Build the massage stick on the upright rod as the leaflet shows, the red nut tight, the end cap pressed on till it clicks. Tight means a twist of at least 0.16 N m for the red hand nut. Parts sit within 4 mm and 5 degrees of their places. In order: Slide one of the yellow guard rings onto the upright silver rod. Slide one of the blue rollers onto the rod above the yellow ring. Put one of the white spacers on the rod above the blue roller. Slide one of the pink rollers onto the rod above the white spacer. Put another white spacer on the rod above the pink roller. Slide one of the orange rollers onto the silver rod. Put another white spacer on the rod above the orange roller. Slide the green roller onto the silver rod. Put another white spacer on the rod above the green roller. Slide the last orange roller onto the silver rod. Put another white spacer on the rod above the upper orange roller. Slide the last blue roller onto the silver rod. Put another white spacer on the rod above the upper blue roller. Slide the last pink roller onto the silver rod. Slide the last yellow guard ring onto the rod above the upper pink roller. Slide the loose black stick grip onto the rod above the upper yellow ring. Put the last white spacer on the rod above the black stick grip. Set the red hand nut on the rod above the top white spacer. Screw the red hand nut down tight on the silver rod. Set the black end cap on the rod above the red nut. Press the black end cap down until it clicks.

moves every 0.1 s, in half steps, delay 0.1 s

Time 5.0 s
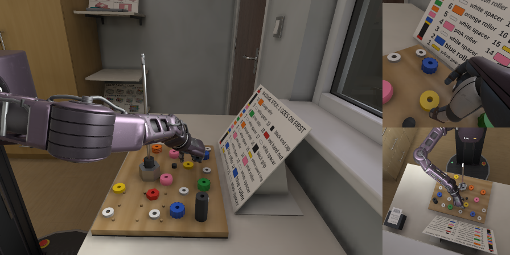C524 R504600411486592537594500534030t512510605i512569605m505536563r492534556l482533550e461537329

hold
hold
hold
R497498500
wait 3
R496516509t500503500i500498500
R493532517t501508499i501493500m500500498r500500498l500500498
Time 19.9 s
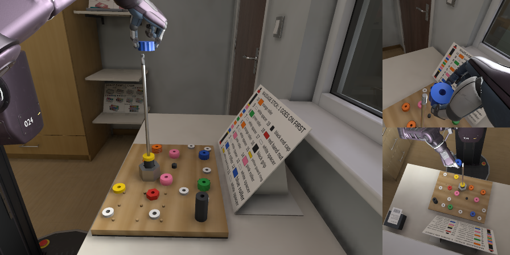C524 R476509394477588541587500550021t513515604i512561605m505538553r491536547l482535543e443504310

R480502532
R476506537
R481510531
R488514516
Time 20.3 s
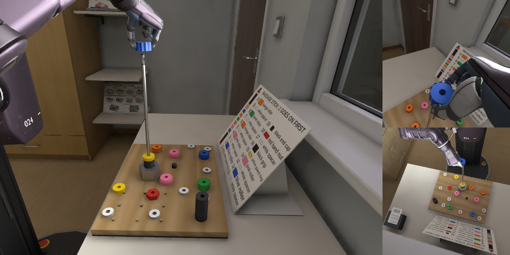C524 R473510399477588541587500550021t513515604i512561605m505538553r491536547l482535543e444502312

R495520507
R499532502
R499548502
R499574502t499513498e499530480
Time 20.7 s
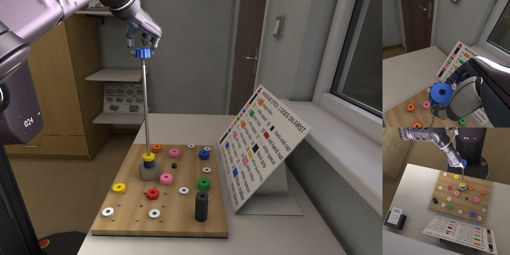C524 R472515400477588541587500550021t513515604i512561605m505538553r491536547l482535543e445504311

R499596502e500540476
R497610500e502546477
R497614500e502548480
R499614502t502513498
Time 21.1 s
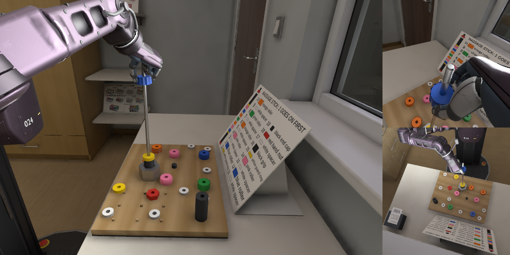C524 R472534400477588541587500550021t511515604i512561605m505538553r491536547l482535543e445511308

R499614502
R499612502
R499614502
R499614502e507550497
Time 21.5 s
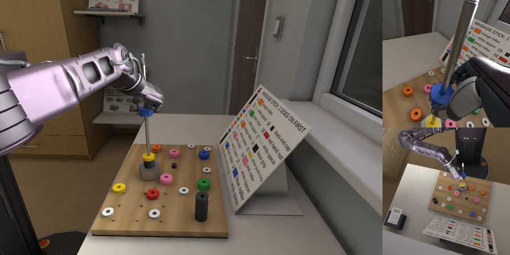C524 R472557400476588541587500550021t512515605i512561605m505538553r491536547l482535543e446521305

R497614500
R497606500
R497594500
R499572502
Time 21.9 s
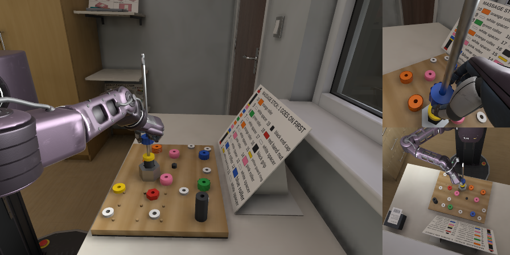C524 R472578400476588541587500550021t512515605i512561605m505538553r491536547l482535543e447532305

R499552502t501510498i502491498
R499528502t500503500i500497500
R499512502t500499500i500501500
Rt500497500i499503500
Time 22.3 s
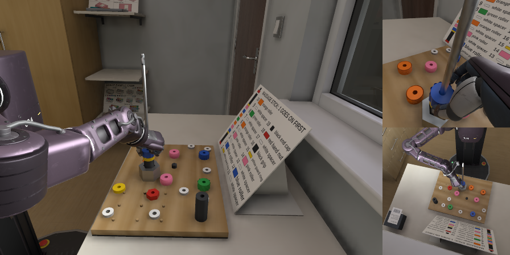C524 R472588400476588541587500550022t512515605i512562605m505538553r491536547l482535543e448538305

R499500502t500495500i500505500
Rt500493500i500507500m500499504r500500501l500499503
Rt501496500i501505500m500500505r500499505
Rm500500505l501498505
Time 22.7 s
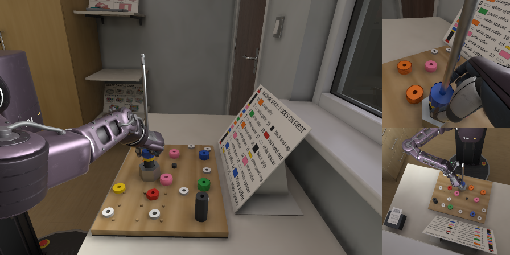C524 R472588400477588541587500550030t512509605i512568605m505537555r491535548l482535544e448539305

R502496494m500500505r500499503l500499502
R511488481m500500504r500498503l500500501
R525484461500504500500t500503500i500498500m500500504r500499504l500499503
R539486442498512499500t500508500i500493500m500500501r500500502l501500502e469478464
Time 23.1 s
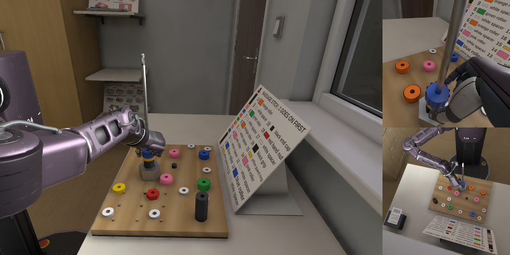C524 R473587398477588541587500550032t513509605i513569605m505537561r491533553l481534547e447538304

R545494436497524498500t500502500i500498500m500500501r500501502l501499503
R545500444494532498500t500506499i501494499m500500499r500501500l501500500
R544508455494538498500t499500500i501500500m500500501r500500501l500500501
R540514464494542498500i500500501
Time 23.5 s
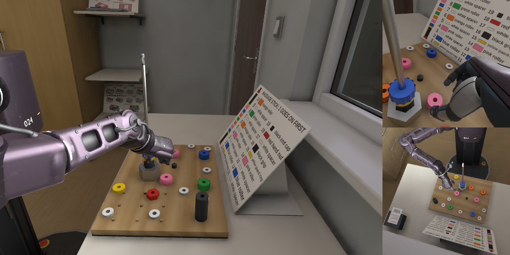C524 R482586386484589542594500535024t513514604i513564605m505537562r491534555l482533549e442536298

R537516472494542498500t500499500i500502500
R535516475494542498500i499500500
R534518480496540499500
R533526484497540498500
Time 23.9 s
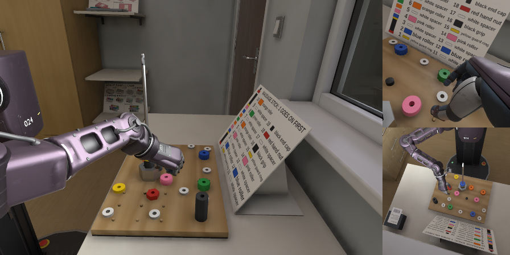C524 R490589380497591541600500507024t513514604i513565605m505537563r492534556l482533550e442538298

R531534488497540500500
R529538491497538500500
R523536495497530500500e520514524
R516534499496520499500
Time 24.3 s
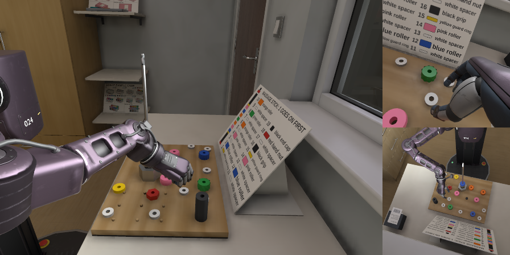C524 R497596378507592540598501481024t513514604i512565605m505537563r492534556l482533550e445542302

R508524503498512499500
R502514504498506499500
hold
hold
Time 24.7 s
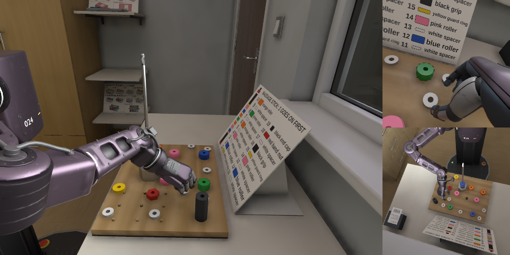C524 R499600378510592538596500474024t513514604i512565605m505537563r492534556l482533550e447545305

R499498502
hold
hold
hold
R499496502
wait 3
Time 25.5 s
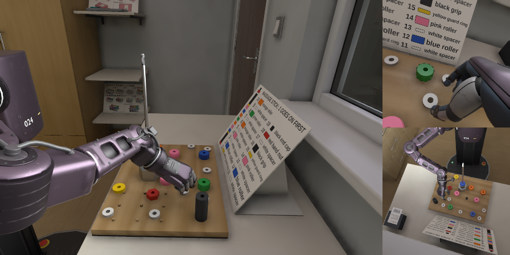C524 R499600378510592537597500474024t513514604i512565605m505537563r492534556l482533550e447544305

R500518507t500501500i500499500
R502536514t500505500i501494500m500500498r500500499l500500499
R503542517t500501500i500499500m500500499r500500499l501500500
R504536515t500505500i500495500l501500499
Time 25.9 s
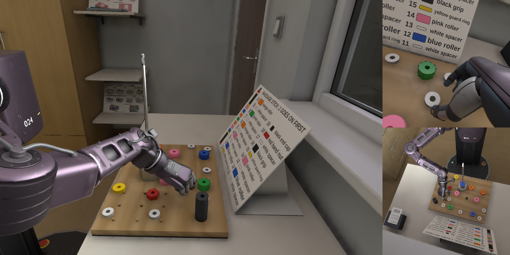C524 R499603379510592537597500474023t513515604i513563605m505537562r492534556l482533550e448546307

R500522510i500496500m500500501r500500501l500500501
R500510507t500504500i500495500
Rt500504500i500495500l500500501
Rt500504500i500495500
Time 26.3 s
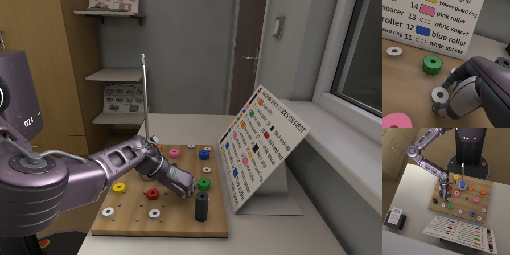C524 R500608381510592537597500474016t513519604i513558605m505537562r492534556l482533550e449549309

R499502502t500504500i500497500
Ri500496499m500500499r500500499l500500499
Rt501506499i501494498m500500497r500500497l500500498
R499492502
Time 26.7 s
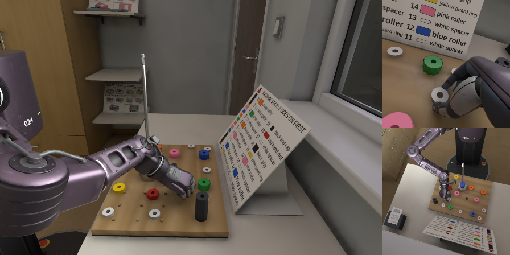C524 R500608381510592538597500474014t512520605i513556606m505537562r492534556l482533550e449549309

R499474502500498500500t501507499i501493499m500500497l501500498
R494442505500492500500t500504499i500497500m500500497r500500498l501500498
R486412510500484500500i500498500r500500498e495448482
R481392513500478500500t499501501i500499501m500500504r500500503l500500502e494434481
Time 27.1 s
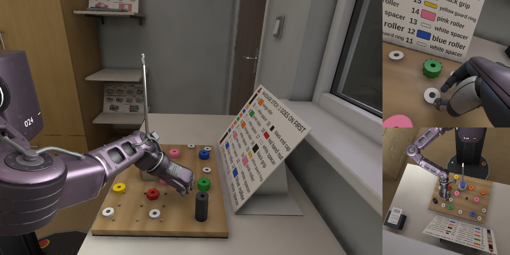C524 R499603381509592538597500476005t513526604i514550604m506537559r492534553l482533548e449547308

R477384515500472500500t499501501i500499501r500500503l500500503
R478400514500476500500t500502501i500498501
R486442510500486500500t500504500i500496500
Rt500505500i500495500
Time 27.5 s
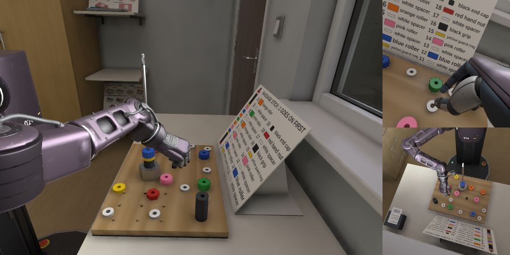C524 R495582384503592539600500492003t513527604i513549605m506537562r492534555l482533550e447535305

Rt500505500i501495500
Rt500501500i500498500
R507506500500502500500t500485500i499515500
R521516498500504500500t500482500i499523500
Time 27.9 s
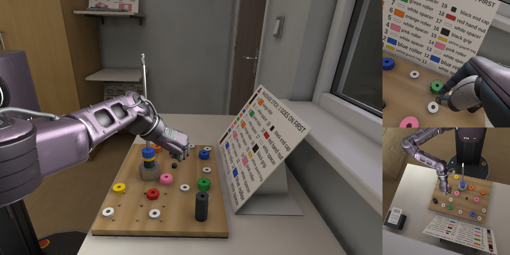C524 R495580384502592539600500493000t513532605i514544606m506537562r492534555l482533550e447534304

R526538491500512500500t500484500i499521500
R522560483500522500500i500511499
R510572483500526500500
R501572488500524500500
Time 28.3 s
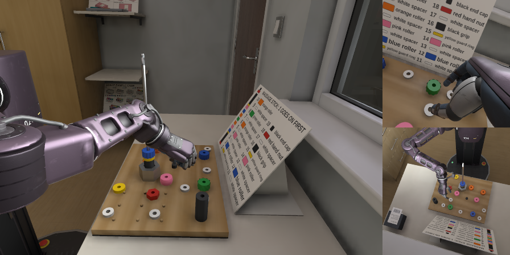C524 R499587382505592539599501486024t513515605i513565606m506537562r492534555l482533550e448538306

R495558497498516499500
R496542502e505520511
R498524506500504500500e506506509
R499510504e504500505
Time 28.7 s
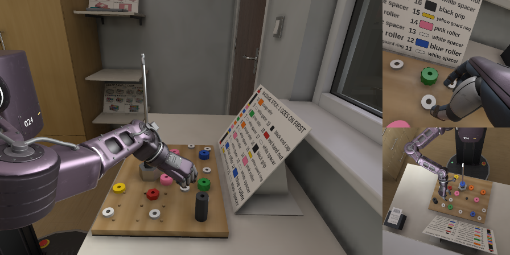C524 R499599381510592538597500475025t513513605i513565606m506537562r492534555l482533550e449545308

Re500502500
hold
hold
R501516508t500503500i500498500
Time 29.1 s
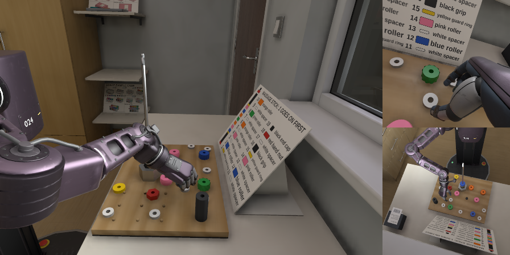C524 R499600381510592538596501474025t513513605i513565606m506537562r492534555l482533550e449545308

R502534514t500508499i500493499m500500498r500500499l500500499
R502540518t500504500i500497500m499500500r500501500l500499500
R501534516t500506499i500495499m500500498r500500498l500500499
R502522511t500503500i500496500m500500501r500500501l500500501
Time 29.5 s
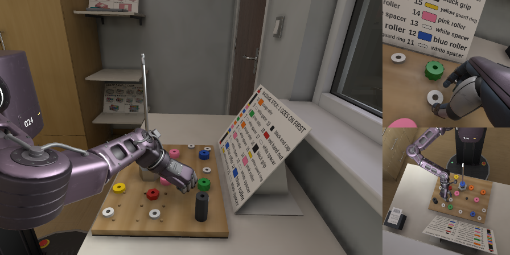C524 R500605383510592538596501474018t513518604i513561605m505537561r492534555l482533549e450548310

R501510506500500497500t500503500
Rt500502500
Rt500501500i500499500
Rt500504499i500497499m500500498r500500498l501500498
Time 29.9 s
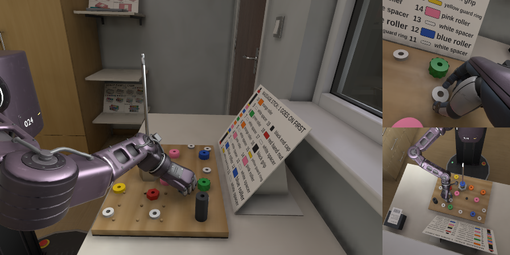C524 R500608384511592538596500474014t513521604i513558605m505537562r492534556l482533550e451550312

Rt500503499m500500497
Rt500504499i500496499r500500497
R499500502m500500497l500500498
Rr500500498
R498502503r500501498
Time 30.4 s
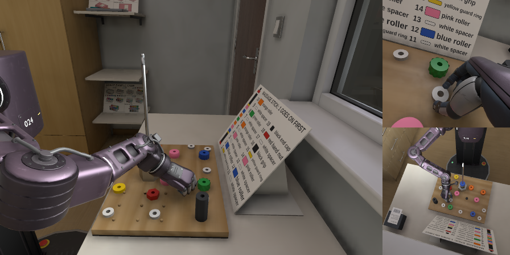C524 R500608384511592538596500474013t513521604i513558605m506537559r492534553l482533548e451550312

Rl500501499
hold
R499502502
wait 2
Rt500504500i501495500m500500499r500500499l500500499
R499498502i501495499
R499482502500498500500m500500498
R497460500500496500500t500505499i501494499e500472493
R494426501500488500500t500504499i500497500
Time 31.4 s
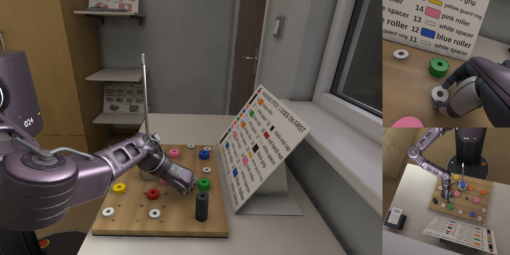C524 R500607384510592538597500474012t513522604i513556605m506537557r492535550l482534546e451550312

R489400502500478500500m500500501
R485384504500472500500t500501500i500499500
R482380505500468500500t500501501i500498501m500500507r500499505l500499505
R478378507500468500500
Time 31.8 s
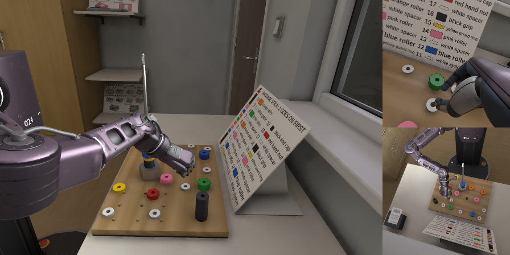C524 R499590384506592539599500486006t513526603i513553605m506537556r492535550l482534546e449540307

R481398506500472500500t500502501i500498501e484444484
R487444505t500504500i500495500
R496480502i500494500
Rt499505500i500494500
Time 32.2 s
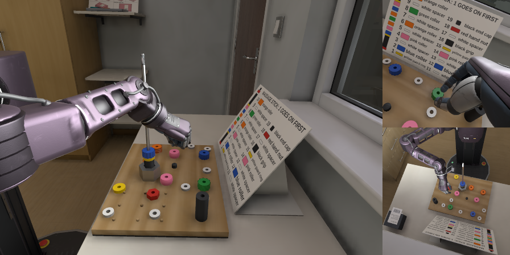C524 R495571385499592539600500504003t513528604i513550606m506537563r492534555l482533550e447530304

Ri501494499
Rt500504500i501495499
R503504500500502500500t500492500i499505500
R516518494500506500500t500481500i498522500
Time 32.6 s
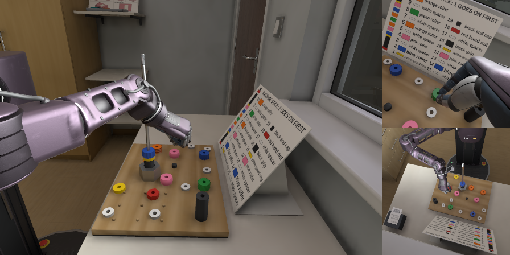C524 R495571385499592539600500504000t512532605i514544605m506537563r492534555l482533550e446530304

R527542490500514500500
R523574482500526500500
R513598478500534500500
R500604483500534500500
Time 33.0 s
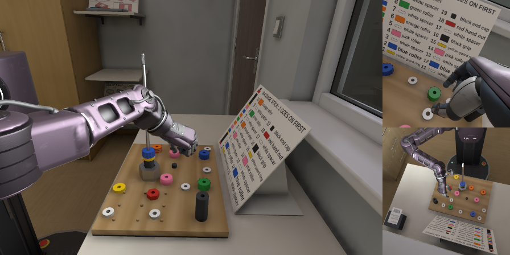C524 R499579383502592539600500495022t512515605i512564605m506537563r492534555l482533550e447534305

R493596493498528499500e508548513
R492572501498518499500e510532517
R495548507498510499500
R497522505
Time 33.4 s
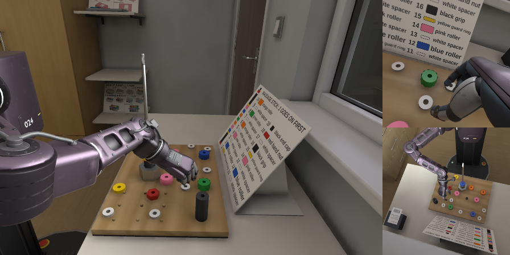C524 R499597380509592538597500476025t512513605i512565605m506537563r492534555l482533550e449543307

R498508503500502500500
hold
hold
R504514512t500503500i500497500
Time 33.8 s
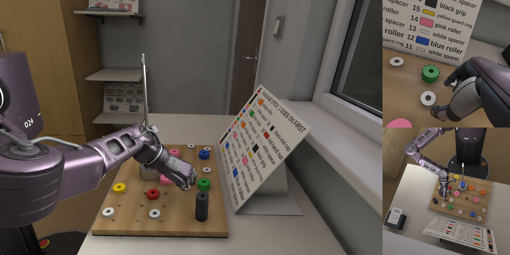C524 R499600381510592538597500474025t512513605i512565605m506537563r492534555l482533550e450544308

R507530522t501505500i501495500m500500499l501500499
R507540525t501501500i501499500m499500500l501500500
R505534521t501506499i501495499m500500499r500500499l501500499
R501522513t500504500i500495500m499500500r500500501
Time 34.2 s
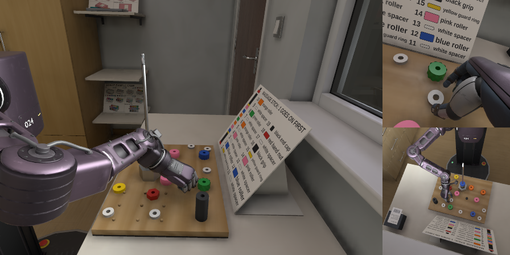C524 R501606384510592538597500474021t513516605i513563605m505537562r492534555l482533550e451547311

R501510506i500496500
R499504502t499503500i499497500r500500501
Rt500504500i500495500l500500501
Rm501500500
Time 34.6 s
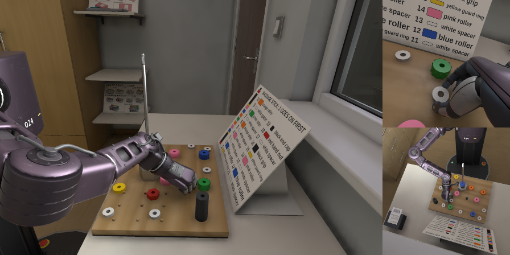C524 R501608385510592538597500474015t513520604i513559605m505537562r492534556l483533550e452550313

R499500502t499501500i500498500
Rt500506499i501495499m500500499r500500498l500500498
R499492502i501495498m500500497
R499476502t500508498i501493498r500500497
R497448500500494500500t500506499i500494499m500500497l500500498
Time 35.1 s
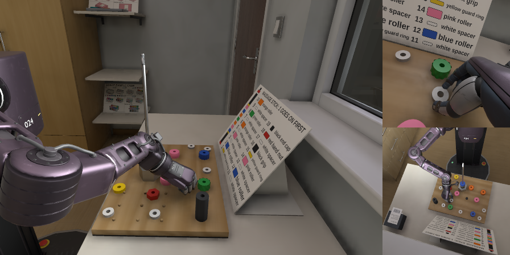C524 R501608385510592538597500474013t513521605i513557605m505537561r492534555l482533549e452549313

R494422501500486500500i500495499m500500497r500500498e493452478
R493402500500478500500e490436473
R490392500500472500500m500500499r500501498l500501499
R490388500500470500500
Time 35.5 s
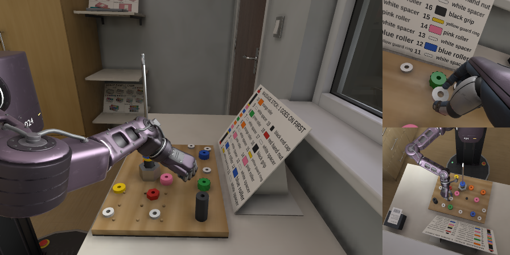C524 R500594385507592538598500482013t513521605i513557605m505537557r492533552l482533547e451541310

R487386501500470500500
R484388506500472500500
R479390509500474500500
R475390514500474500500e487448494
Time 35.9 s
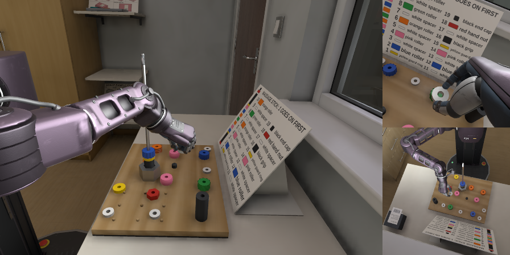C524 R498572385499592539600500501013t513521605i513557605m505537557r492534551l482534546e448531305

R471390516502474501500e488448496
R468392517502476501500
R468392517500476500500
R471392516500474500500
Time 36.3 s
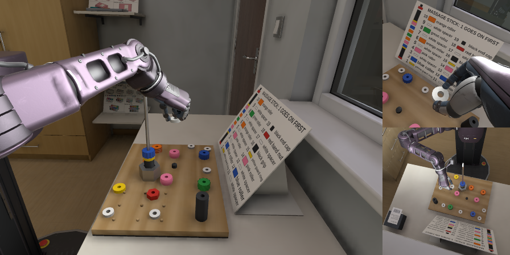C524 R492551388493592539598500518013t513521605i513557605m505537557r492534551l482534546e446521305

R470392518500472500500
R467394519500472500500
R463394518500474500500e498454520
R460402518500476500500e489442519
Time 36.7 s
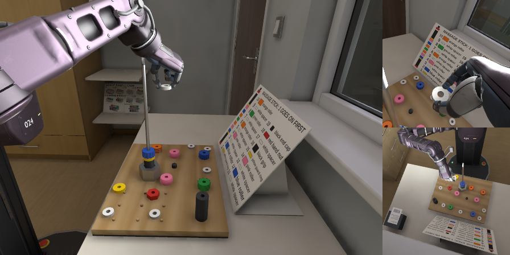C524 R486530391486592537593500536013t513521605i513557605m505537557r492534551l482534546e445513307

R456414520500480500500e480434518
R456434520500486500500e479444512
R461458517500492500500
R473478510
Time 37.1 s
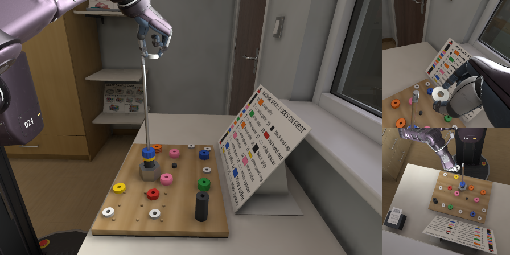C524 R478513394481592535588500548013t513521605i513557605m505537557r492534551l482534546e443502311

hold
R495498504
hold
hold
R488500516
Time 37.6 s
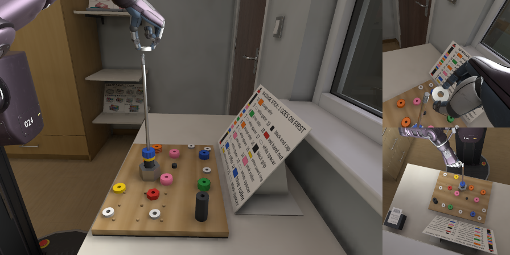C524 R475510395481592534587500550013t513521605i513557605m505537557r492534551l482534546e442500311

R480502528
R479506529
R488514521
R494520508t502506499
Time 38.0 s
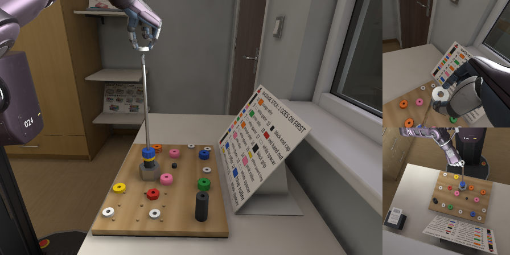C524 R472511399481592534587500550013t513521605i513557605m505537557r492534551l482534546e442498313

R499528502
R499550502
R499576502e503528482
R499598502e503536478
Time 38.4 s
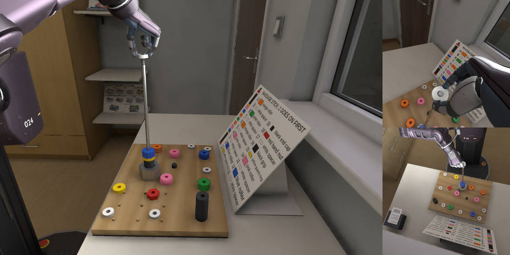C524 R472517400481592534587500550013t514521605i513557605m505537557r492534551l482534546e443501312

R499610502e507542480
R499616502e510550483
R499616502t499506499e509548484
R497614500
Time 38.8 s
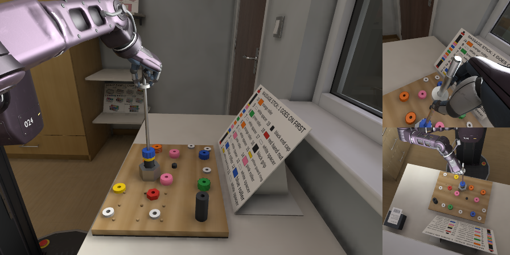C524 R472537400480592534587500550013t514521605i513557605m505537557r492534551l482534546e444509308

R497616500
R499616502
R499614502
R499606502498500499500
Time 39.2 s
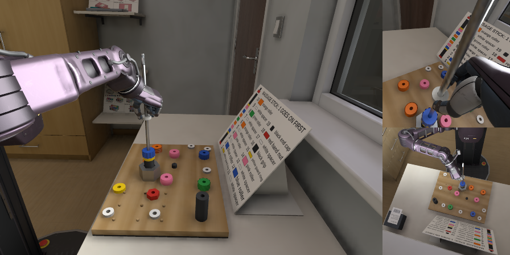C524 R472560400480592534587500550013t513521605i513557605m505537557r492534551l482534546e447519306

R497598500e510548503
R498576503
R499554502t501504499i501496499
R499528502t500501500i500499500
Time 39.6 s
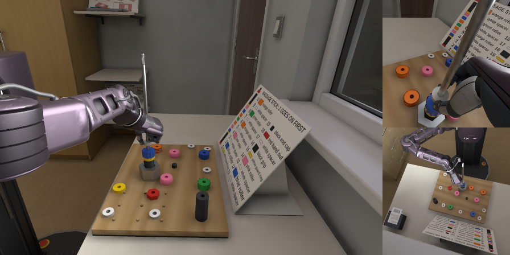C524 R472579400480592534587500550013t513521605i513557605m505537557r492534551l482534546e449529307

R499512502t500499500i500501500
R499502502t500497500i500503500
Rt500495500i500505500
Rt500494500i500506500m500500502r500500502l500500501
